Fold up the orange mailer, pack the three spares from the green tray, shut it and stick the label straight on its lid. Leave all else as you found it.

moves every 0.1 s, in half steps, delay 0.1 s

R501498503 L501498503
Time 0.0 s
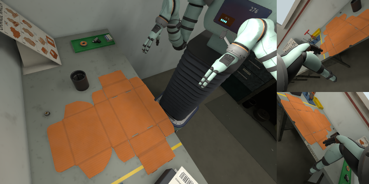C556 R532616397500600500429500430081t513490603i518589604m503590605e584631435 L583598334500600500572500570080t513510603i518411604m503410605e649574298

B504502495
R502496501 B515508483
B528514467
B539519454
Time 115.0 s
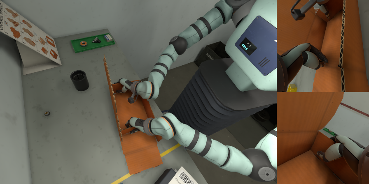C556 R490649346453588501446470579002t518535602i523553604m506547604e563603388 L511651295482598488588511454000t499463601i517463601m507453605e604606257

Lt501501500i500497501m501497500
Ri492479490m503488493 Lt506509502i500490503m500493500
Lt511517502i500481503m500488500
Lt511517502i500482502m498488500
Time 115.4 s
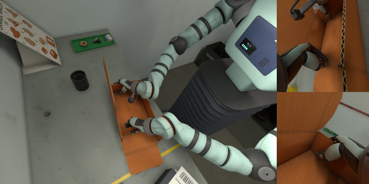C556 R490649345453588501446470579001t518535602i522553604m502545603e563603388 L511651295482598488588510454004t502469602i517455603m508448605e604606257

Rt497529482m502487492 Lt507511501i500488501m497493500
Lt505506501i500494501
Lt504505501m497500500
Rt496528482m500488492 Lt504504501i500498500
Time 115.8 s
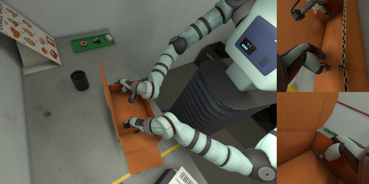C556 R490649345452588501445470578001t518535602i520552604m504546604e563603389 L511650295482598488588510454028t510480603i517441605m506439605e604606257

Lt504504501
L502494501498500499500t504504501
L506466501496502498500t504504501
Rt496528483m501487492 L509434500t502501501
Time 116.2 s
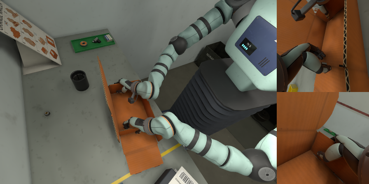C556 R490649345452588501445470578001t517535602i519553604m503546603e563603389 L511650295483598487588509454032t513483604i517439605m504439605e604606257

L511422496t499498500
L512422497503498499500t498498500
L518436500509488500500
L526454506516478499500
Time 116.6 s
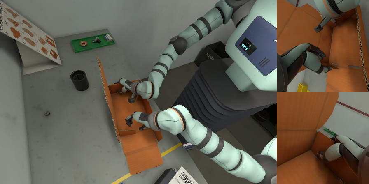C556 R490649345452588501445470578002t517535602i520552604m504546604e563603389 L514633294483598488589510455032t514483605i517439605m504439605e604601252

Rt495528483m500488493 L533472509526468497500
L538484513530460496500
Rt494528483m501487492 L542490515532456497500
Rm503484490 L543490518532456497500
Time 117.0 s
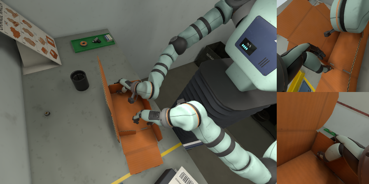C556 R490648345452588501445470578001t516535602i519553604m501545603e563603389 L521628297486599504597515482032t513483605i517439605m504439605e609604250

L543492518533456496500
Rt494528483m501486492 L541494517533458496500
Rm500487493 L538500518528462497500
L532512522523468498500
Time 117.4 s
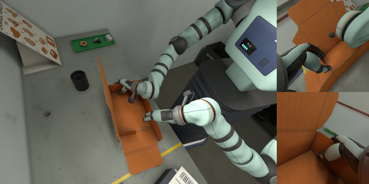C556 R490648345452588501446470578002t517535602i519552604m504546604e563603389 L531626301483596524598512518032t513483605i517439605m504439605e617613254

L519532526513482500500
L507546528
L501550522
L499544517
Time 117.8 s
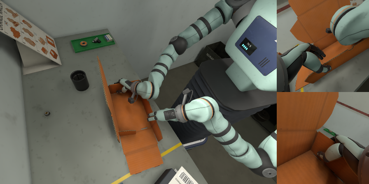C556 R490648345452588501446470578002t517535602i519552604m505546604e563603389 L534634306481594530595510530032t513483605i517439605m504439605e623620260

L499524511
Rt493528483m499488492 L500506504
hold
Rm498489493
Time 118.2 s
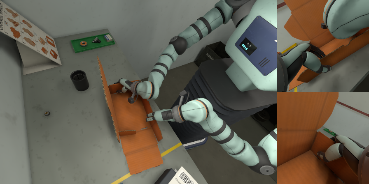C556 R490648345452588501446470578002t517535602i519552604m507547604e563603389 L534639308481594530595510530032t513483605i517439605m504439605e624621262

Rm497490495
Rt493528483m499488493
Rm501485491 L503496504
Rm499487493 L505494504
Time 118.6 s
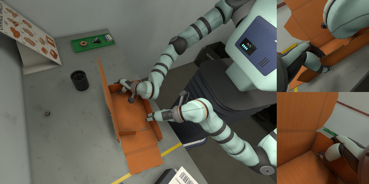C556 R490648345452588501446470578002t516535602i519552604m507547604e563603389 L534639308481594530595510530032t513483605i517439605m504439605e624621262

Rm497489494
Rm499488493 L502496501
Rm500486492
hold
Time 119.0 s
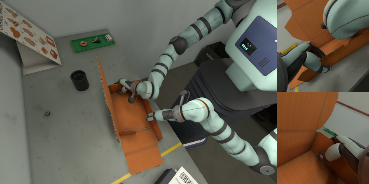C556 R490648345452588501446470578002t516535602i519553604m505547604e563603389 L534639308481594530595510530032t513483605i517439605m504439605e625622262

Rm498488493 Lt500497499i500501500m500502500
Rm501485491 Lt500494499i500504500m500505500
Rm502484490 Lt500495500
Li500504500m500505500
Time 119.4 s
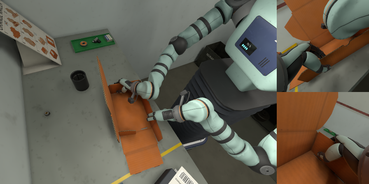C556 R490648345452588501446470578002t515535602i519553604m503546604e563603389 L534639308481594530595510530025t513479604i517441605m504442605e625622262

Lt499497500i500504500m500505500
Rm501486491 Lt499496500m500505500
Lt500496500i500504500m500505500
Lt500496500i500504500m500505500
